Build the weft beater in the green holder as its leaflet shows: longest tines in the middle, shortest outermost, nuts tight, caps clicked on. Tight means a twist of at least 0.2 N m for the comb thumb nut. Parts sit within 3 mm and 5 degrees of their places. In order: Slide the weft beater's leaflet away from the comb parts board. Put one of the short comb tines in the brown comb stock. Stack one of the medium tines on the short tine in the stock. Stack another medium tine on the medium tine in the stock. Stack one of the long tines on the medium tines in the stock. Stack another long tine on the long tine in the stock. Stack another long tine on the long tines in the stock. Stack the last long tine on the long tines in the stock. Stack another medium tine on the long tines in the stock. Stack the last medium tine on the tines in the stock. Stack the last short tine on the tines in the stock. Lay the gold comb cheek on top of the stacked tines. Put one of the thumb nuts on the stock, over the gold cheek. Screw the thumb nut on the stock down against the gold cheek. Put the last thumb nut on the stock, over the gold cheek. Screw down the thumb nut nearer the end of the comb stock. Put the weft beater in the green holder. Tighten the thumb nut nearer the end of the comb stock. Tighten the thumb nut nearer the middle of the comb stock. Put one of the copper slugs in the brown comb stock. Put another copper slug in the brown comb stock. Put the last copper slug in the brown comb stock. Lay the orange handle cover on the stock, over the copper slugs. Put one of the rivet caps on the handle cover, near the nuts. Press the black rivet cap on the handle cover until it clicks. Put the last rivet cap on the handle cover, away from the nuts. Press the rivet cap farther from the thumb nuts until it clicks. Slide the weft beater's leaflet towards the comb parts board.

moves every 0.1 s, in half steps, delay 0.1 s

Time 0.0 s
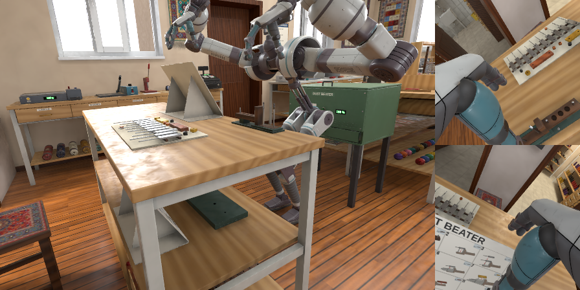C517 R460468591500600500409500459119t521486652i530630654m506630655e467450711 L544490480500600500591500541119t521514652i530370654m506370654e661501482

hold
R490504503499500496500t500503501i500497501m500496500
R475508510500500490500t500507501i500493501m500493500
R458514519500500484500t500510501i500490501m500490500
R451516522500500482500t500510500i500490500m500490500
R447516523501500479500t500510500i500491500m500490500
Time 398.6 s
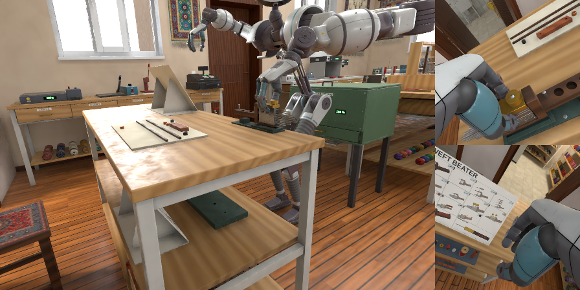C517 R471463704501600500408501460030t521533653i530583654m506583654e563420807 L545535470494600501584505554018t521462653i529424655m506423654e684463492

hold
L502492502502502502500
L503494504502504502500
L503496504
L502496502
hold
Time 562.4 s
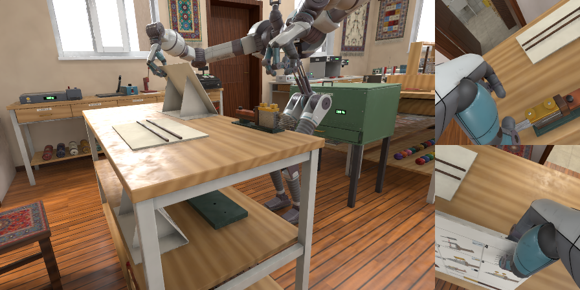C517 R427501619555584501425550457000t521546653i530564655m506565654e470476727 L554508462501600500586499551023t524473633i525412635m509446593e681412499

R525498458
R519498469
R511500485
R505500496t503515495i499490496
hold
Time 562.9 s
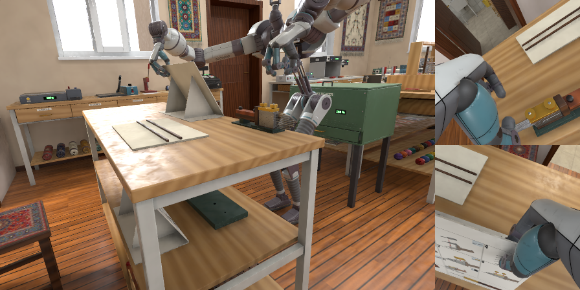C517 R433500609555584502425550457000t521546653i530564655m506565654e469477721 L554508462501600500586499551023t524473633i525412635m509446593e681412499

hold
Rt502512496i499493497m500496498
Rt501504499i500497499m500499499
Rt500499500i501500500m500501500
Ri500501500
Rt500499500m500501500
Ri500501500
Rt500497500i500503500m500503500
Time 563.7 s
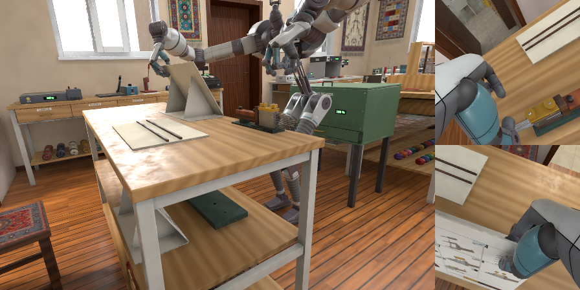C517 R433500610555584501425550457002t521544654i530566655m506567655e469477721 L554508462501600500586500551023t524473633i525412635m509446593e681412499

Rt500494500i500512501m500508500
Rt500492500i500514500m500511500
Rt500491500i500512499m500511500
Rt500492500i500508499m500509500
Rt500496500i500504500
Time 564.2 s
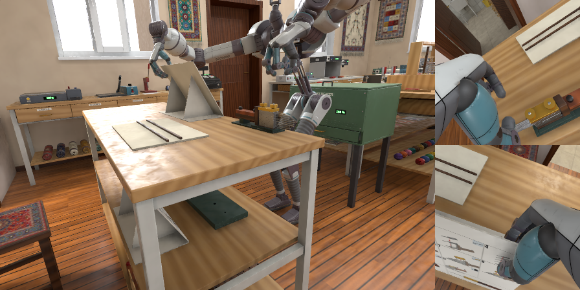C517 R433500610555584501425550457025t521534654i530580655m506579655e469477721 L554508462501600500586500551023t524473633i525412635m509446593e681412499

Rt501500500
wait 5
R497498500
R492486499
R483474498
R472456500
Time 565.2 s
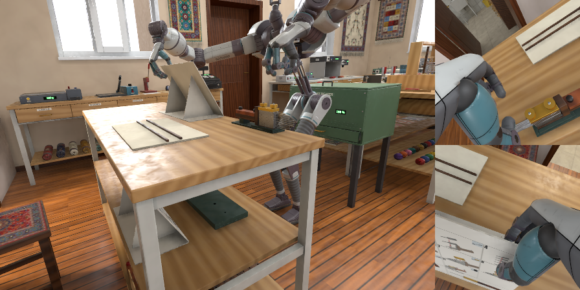C517 R432499610555584501425550457030t522533654i530583655m506583655e469477720 L554508462501600500586500551023t524473633i525412635m509446593e681412499

R463444499
R457434499
R457434499
R460438499
R466448500
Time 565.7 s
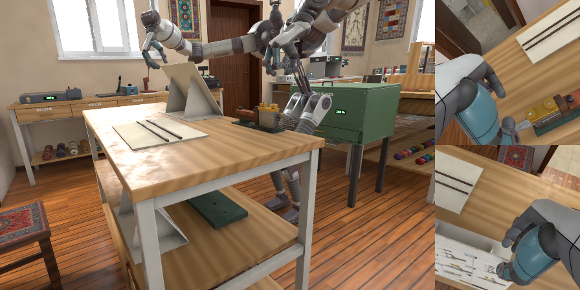C517 R423485609555584501425550457030t522533654i530583655m506583655e466468714 L554508462501600500586500551023t524473633i525412635m509446593e681412499

R476464499
R486476499
R493488501
hold
hold
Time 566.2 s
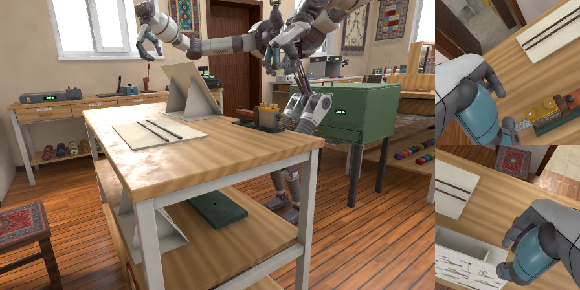C517 R418476609555584501425550457030t522533654i530583655m506583655e465462709 L554508462501600500586499551023t524473633i525412635m509446593e681412499

hold
hold
hold
hold
hold
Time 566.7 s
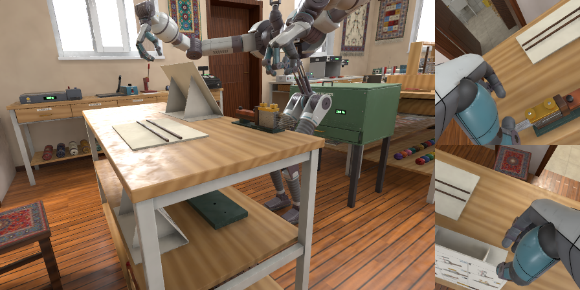C517 R417476609555584501425550457030t522533654i530583655m506583655e465462709 L554508462501600500586500551023t524473633i525412635m509446593e681412499

hold
hold
hold
hold
hold
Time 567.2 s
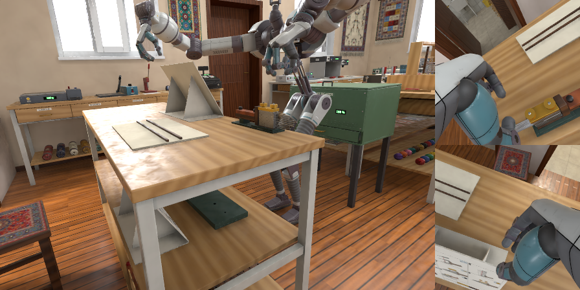C517 R417476609555584501425550457030t522533654i530583655m506583655e465462709 L554508462501600500586500551023t524473633i525412635m509446593e681412499

done
